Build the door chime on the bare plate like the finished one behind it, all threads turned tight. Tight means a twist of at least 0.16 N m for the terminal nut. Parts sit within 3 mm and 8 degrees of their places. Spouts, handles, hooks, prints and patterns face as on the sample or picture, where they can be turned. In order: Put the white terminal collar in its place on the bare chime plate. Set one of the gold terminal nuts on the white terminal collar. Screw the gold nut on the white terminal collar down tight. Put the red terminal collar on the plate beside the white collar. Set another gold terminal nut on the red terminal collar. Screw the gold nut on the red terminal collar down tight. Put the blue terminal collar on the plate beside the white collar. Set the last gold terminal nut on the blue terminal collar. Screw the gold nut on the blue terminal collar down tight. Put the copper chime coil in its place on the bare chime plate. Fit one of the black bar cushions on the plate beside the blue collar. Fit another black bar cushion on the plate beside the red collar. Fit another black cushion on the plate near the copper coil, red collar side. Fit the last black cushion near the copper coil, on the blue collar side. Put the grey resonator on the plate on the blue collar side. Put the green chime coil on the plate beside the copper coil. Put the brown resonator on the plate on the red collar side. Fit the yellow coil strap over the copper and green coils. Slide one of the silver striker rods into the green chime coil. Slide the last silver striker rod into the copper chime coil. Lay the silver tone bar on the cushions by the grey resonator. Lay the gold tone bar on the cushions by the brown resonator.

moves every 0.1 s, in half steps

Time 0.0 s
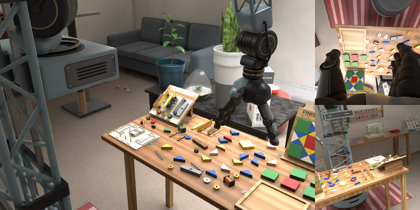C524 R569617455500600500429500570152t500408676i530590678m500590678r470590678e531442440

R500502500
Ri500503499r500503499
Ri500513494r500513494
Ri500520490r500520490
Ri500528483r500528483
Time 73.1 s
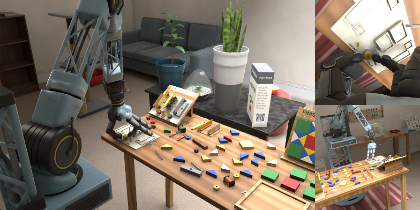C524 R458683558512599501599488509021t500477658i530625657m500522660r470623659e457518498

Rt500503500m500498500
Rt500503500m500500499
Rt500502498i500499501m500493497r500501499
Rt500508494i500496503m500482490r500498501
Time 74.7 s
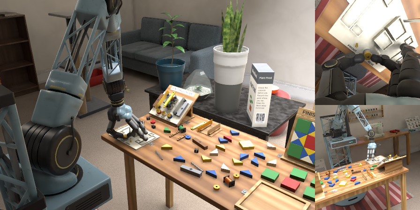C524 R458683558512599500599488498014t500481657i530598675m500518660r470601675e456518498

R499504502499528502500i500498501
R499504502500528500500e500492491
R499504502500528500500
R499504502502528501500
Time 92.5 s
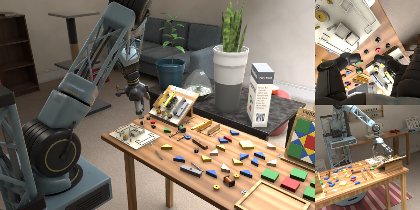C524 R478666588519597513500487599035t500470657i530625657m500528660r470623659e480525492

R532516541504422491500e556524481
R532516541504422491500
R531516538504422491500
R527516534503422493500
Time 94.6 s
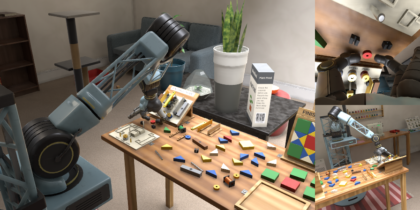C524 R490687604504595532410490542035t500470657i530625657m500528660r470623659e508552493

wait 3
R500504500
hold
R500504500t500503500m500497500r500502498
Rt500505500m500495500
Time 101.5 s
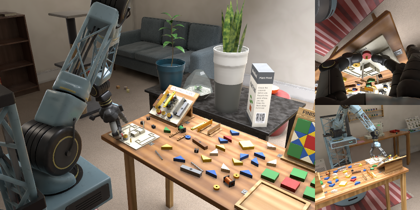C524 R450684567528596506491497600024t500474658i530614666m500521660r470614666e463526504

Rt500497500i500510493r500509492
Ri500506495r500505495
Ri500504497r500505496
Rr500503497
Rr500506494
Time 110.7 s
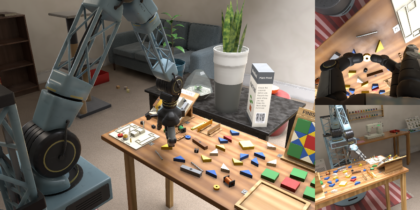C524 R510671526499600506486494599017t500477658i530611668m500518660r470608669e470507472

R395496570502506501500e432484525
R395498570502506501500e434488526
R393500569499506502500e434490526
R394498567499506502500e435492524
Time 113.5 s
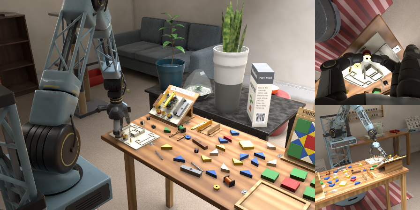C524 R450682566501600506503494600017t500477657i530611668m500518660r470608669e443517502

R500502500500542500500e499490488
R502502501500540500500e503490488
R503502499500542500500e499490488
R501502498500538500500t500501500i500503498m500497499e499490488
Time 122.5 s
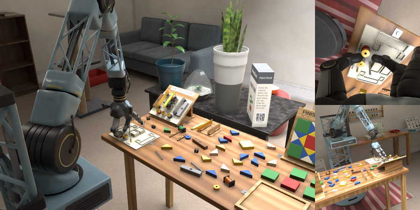C524 R453682566500600500541500591023t500475658i530624657m500521660r470625657e448519502

R472502523
R480502526
R487504529t500504499
R485502509t500505498
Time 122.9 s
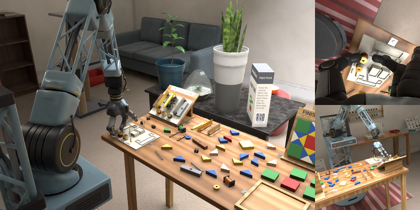C524 R449682570500600499541500591027t500472659i530624657m500522660r470625657e445520505

R473502466500502500500t500506497
R476502446t500504498
R500502465t500501500
R524504491t500499501
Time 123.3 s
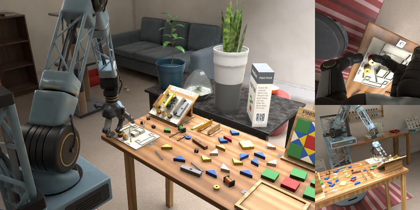C524 R445681564500600500542500591022t500477657i530624657m500522660r470625657e443517502

R532504497
R533504489
R533504484m500496499
R529504493m500494499
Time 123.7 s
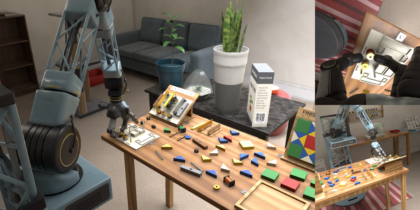C524 R451682564500600500542500591027t500476658i530624657m500526661r470625657e446517501

R524504510m500494498
R511504525m500494498
R492502529m500499500
R477502523
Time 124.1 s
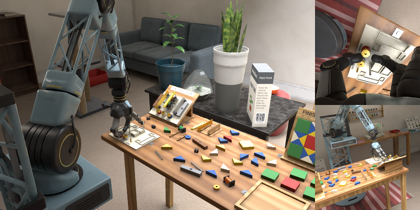C524 R453682566500600499542501591022t500475659i530624657m500520659r470625657e448519503

R474500524m500502500
R481502524m500502500
R487504529t500504498m500501500
R483504508t500505498
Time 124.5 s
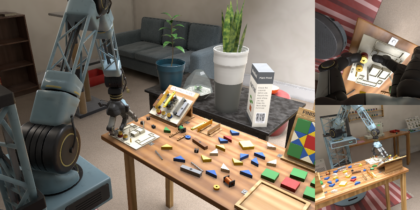C524 R449682570500600499542501591027t500472659i530624657m500522660r470625657e445520505

R472502468t500506497
R478502446
R500500465t500501500
R524504491500502500500t500499501
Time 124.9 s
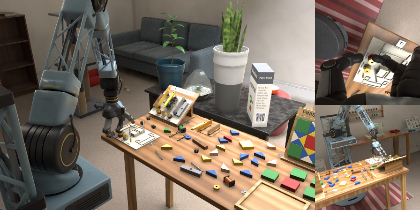C524 R445682565500600500542500591022t500477657i530624657m500522660r470625657e443517502

R532504497
R533504489
R531504483m500496499
R527504492m500495499
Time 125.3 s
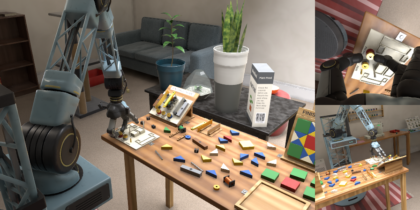C524 R451682564500600500542500591026t500476658i530624657m500526661r470625657e446517501

R524504510m500494498
R513504525m500494498
R493502530m500498500
R477502523m500501501
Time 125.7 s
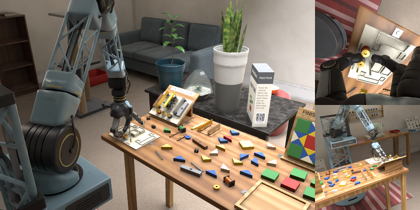C524 R453682566500600499543501590022t500474659i530624657m500520659r470625657e447519503

R472500523
R479502523t500503499
R487504529m500501500
R490504513t500505498
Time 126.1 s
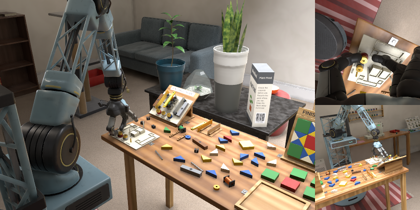C524 R449682570500600499543501590026t500472659i530624657m500521660r470625657e445520505

R486502476
R490502452500502500500t500505498
R504500462t500501500
R517504481t500499500
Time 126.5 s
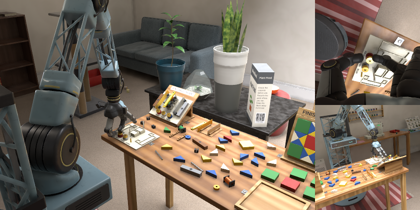C524 R447682565500600500544500590023t500477657i530624657m500524661r470625657e443518503

R521504487
R521502487
R521504487m500495498
R518504488m500494498
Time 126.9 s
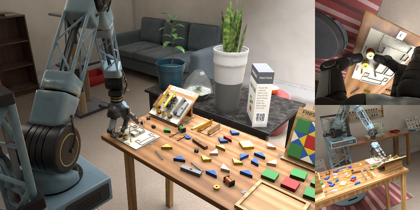C524 R451682563500600500543500590026t500476657i530624657m500526661r470625657e446517501

Rm500493498
hold
Rm500494498
R499504497m500494498
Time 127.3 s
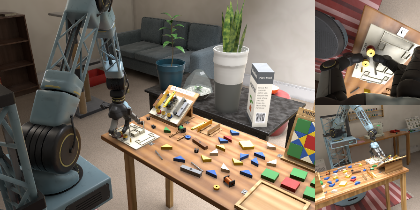C524 R453682563500600500544500590025t500476657i530624657m500524661r470625657e446517501

R500504500m500493498
R506504511
R512504523
R501504529
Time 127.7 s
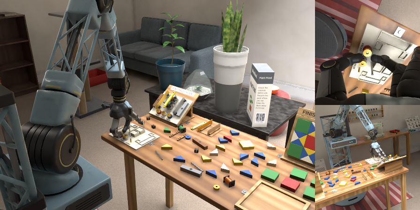C524 R454682566500600499544500590019t500476657i530624657m500518659r470625657e447518502

R484502526m500502500
R472500523m500504501
R474500524
R483504528
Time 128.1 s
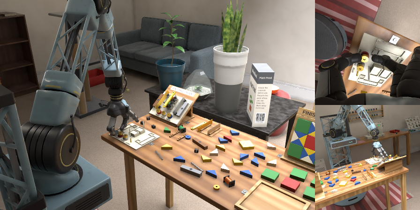C524 R449682569500600499544501590025t500473659i530624657m500521660r470625657e445520504

R490504524t500504499
R489502495t500505499
R486502461
R496502455
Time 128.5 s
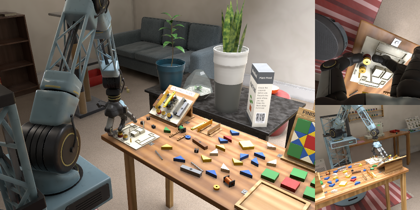C524 R447682567500600499544500590021t500477658i530624657m500521660r470625657e443519504

R511502470t500499500
R520504485500502500500t500499500
R521504487
R521502487
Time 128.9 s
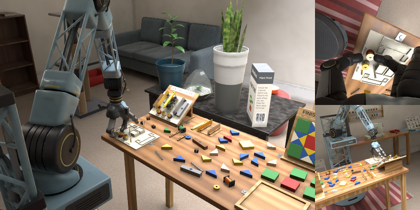C524 R450682564501600500544500590026t500476658i530624657m500526661r470625657e444518502

R522504490m500494499
R523504503
R517504521m500494498
R501504529m500498499
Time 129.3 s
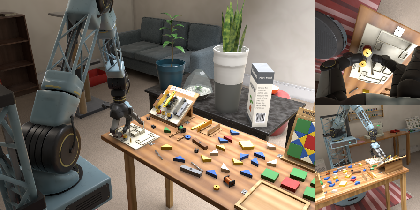C524 R454682566500600500544500590021t500476658i530624657m500520660r470625657e447518502

R482502525m500501500
R473500521
R476502524
R483504528t500503499
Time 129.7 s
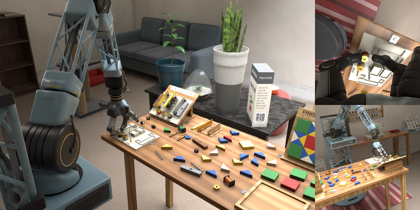C524 R449682569500600499544500590025t500473659i530624657m500521660r470625657e445520504

R489504526t500504499
R488502497
R486502461t500505498
R497502453
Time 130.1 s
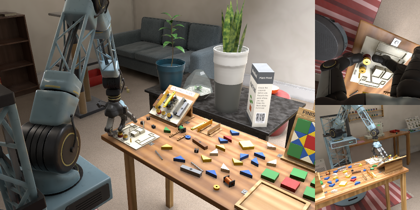C524 R447682567500600500544500590021t500477658i530624657m500521660r470625657e443519504

R511500470t500500499
R522504486500502500500t500499501
R524504484
R522504486m500496499
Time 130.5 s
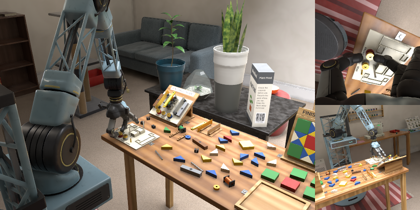C524 R450682564501600501545499589026t500476658i530624657m500526661r470625657e444517502

R520504489t500499500m500495499
R518506499
R511504514m500495499
R496502520m500499500
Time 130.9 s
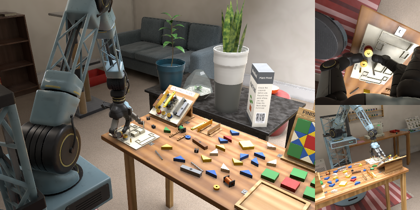C524 R453682564500600500545500589022t500476658i530624657m500521660r470625657e446518502

R484502517m500501500
R483502508
hold
hold
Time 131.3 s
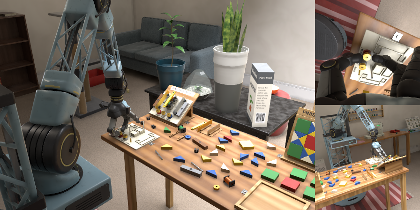C524 R451682566501600500545500589023t500476658i530624657m500522660r470625657e445519503

hold
hold
R500502500504482500500t500498500m500502500
R498504499509464500500
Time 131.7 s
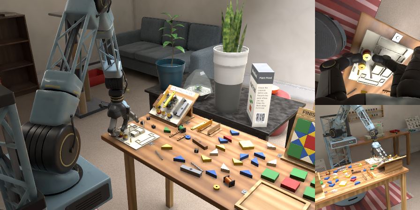C524 R451682567501600502538498592025t500475658i530624657m500523660r470625657e445518503

R498504499512454499500
R500504500512454497500
R500504500512456497500
R500504500510460498500
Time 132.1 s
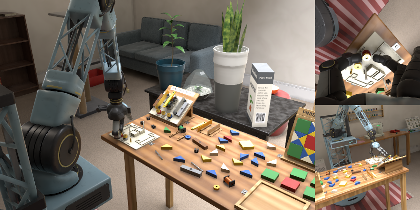C524 R450683567501600509511491599027t500474658i530624657m500524660r470625657e449517500

R500502500507474499500
R500502500t500503500m500498500
Rt500506500m500495500
Rm500495500
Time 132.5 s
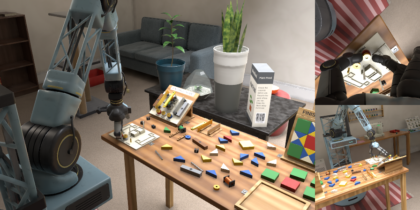C524 R450683567500599512499488599021t500476658i530624657m500521660r470625657e451517499

Rt500499500m500495500
Rm500495500
Rt500502498m500495498
Rt500511494i500495504m500485491r500494505
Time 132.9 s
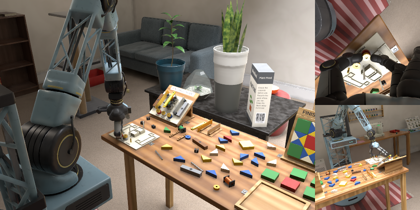C524 R450683567500599512499488599018t500476658i530624657m500517660r470624657e451517499

Rt500518490i500493506m500477484r500493506
Rt500519489i500492506m500475483r500492506
Rt500520489i500492506m500474484r500492506
Ri500492506r500492506
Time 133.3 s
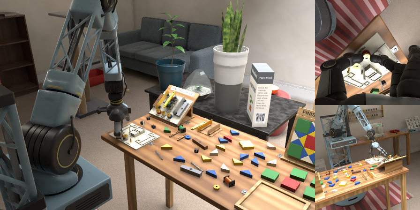C524 R450683567500599513500487599015t500478658i530615665m500516659r470614665e451517499

Ri500492505r500492505
Ri500492505m500473483r500492505
Ri500492505r500492505
R500502500497506501500i500492505r500492505
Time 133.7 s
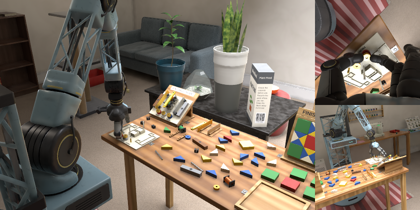C524 R450682567500599513500487599015t500478658i530605671m500516659r470605671e451517499

R500502500497516501500i500492505r500492505
R502502501498524499500i500493503r500493504
R502502501500526500500
R502502501500526500500
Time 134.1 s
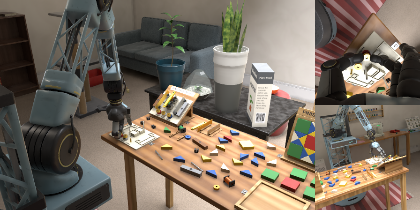C524 R450682567502599512515487598015t500478658i530596675m500516659r470597676e448516500

R503502499499528502500i500498501r500499500
R503502499497528501500
R503502499498528499500
R503502499498528499500r500498500e484490493
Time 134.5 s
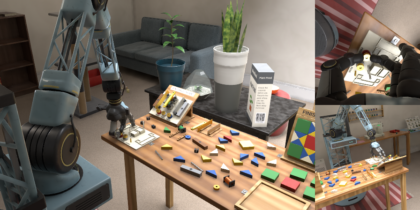C524 R451682567504599512533487593015t500478658i530595676m500516659r470596676e443516501

R501502498498528499500
R503502499499526502500e501490487
R503504499499526502500e506492487
R503504497499522502500e508492486
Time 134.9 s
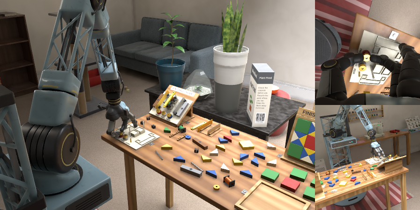C524 R451682567505599511548488587014t500478658i530595676m500516659r470594676e442516501

hold
hold
hold
R501502498t500510495m500486493
Rt500501500m500499500
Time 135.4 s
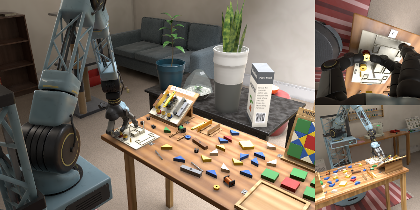C524 R451682567506599511552488584014t500478658i530595676m500516659r470594676e442516501

Rt500499500m500501500
R501502498
Rt500499500m500501500
Rt500499499i500502499m500502500r500502499
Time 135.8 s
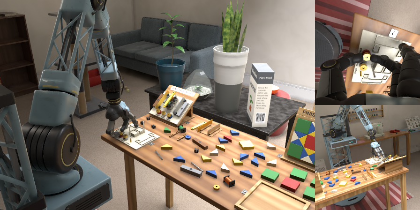C524 R451682567506599510552488584016t500477659i530595676m500517659r470594676e442516501

Rt500495499i500505497m500506500r500506498
R500504500500496500500t500495499i500516491m500507500r500517491
R500502500500480500500t500497500i500517490m500505501r500520489
R500502500500460500500t500500501i500516490r500519488
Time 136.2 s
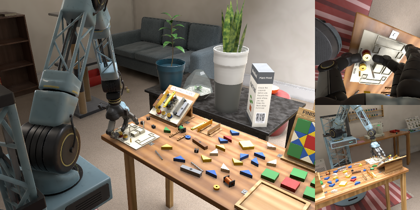C524 R451682567505599511545488589027t500473658i530610668m500523659r470613667e443516501

R500502500500448500500t500501500i500513491r500513490
R500504500500444500500i500510492r500508493
R500504500500446500500i500508494r500505496
R500502500500452500500i500505496r500505496
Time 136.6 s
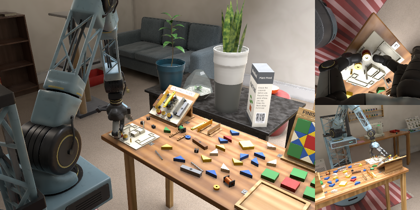C524 R451683567501599512513488598027t500474658i530622659m500524660r470620661e452517499

R500502500500470500500r500505496
Rt500502500m500499500
Rt500505500m500495500
hold
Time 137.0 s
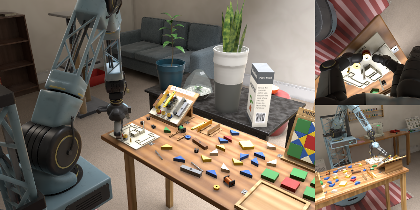C524 R450683567500599512499488599024t500475658i530622659m500522660r470624657e455518498

Rt500504500m500495500
Rt500498500m500495500
Rm500495500
Rt500502499m500496498r500499500
Rt500511495i500499500m500486492r500496504
Rt500517491i500495504m500477485r500493506
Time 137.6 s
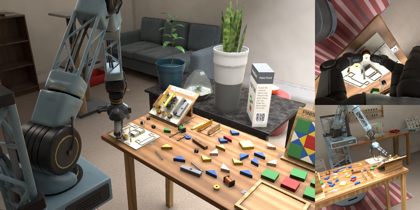C524 R451682567500599512500488599017t500476658i530622660m500516660r470623658e455518498

Rt500513493i500492506m500482489r500492506
Rt500515492i500494505m500479487r500492506
Rt500516491i500496503m500477485r500492506
Rt500518490i500498501m500474483r500492505
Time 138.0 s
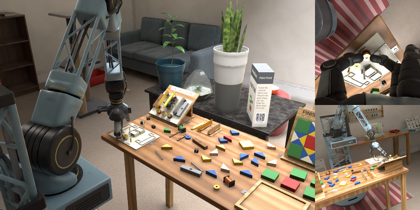C524 R450682567500599511500488599015t500478658i530610669m500516659r470614666e456518498

Rr500492505
Rt500520489m500472482r500492505
Ri500496502r500492505
R500504500502506501500i500494503r500492505
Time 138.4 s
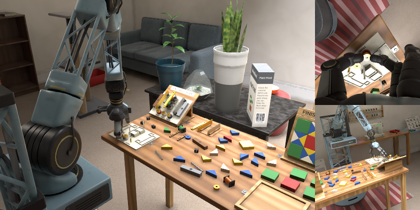C524 R450682566500599511500489599015t500478658i530607670m500516660r470604672e456518498

R500504500502516501500
R500504500500524500500i500494503m500471481r500496502
R499504502500528500500i500494503
R501504503500528500500
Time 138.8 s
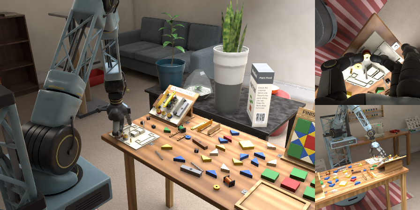C524 R451682566501599512513488598015t500478658i530600674m500516660r470597676e452517499

R502504501500528500500i500495502r500499500
R500504500500528500500
R500504500500528500500r500498500
R500504500500528500500
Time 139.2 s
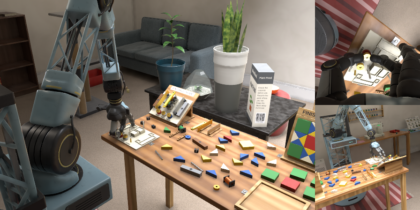C524 R451682566503599511530488595015t500478658i530595676m500516660r470596676e448516500

R500504500500528500500
R500504500500526500500
R502504501500520500500
R502504501500514500500
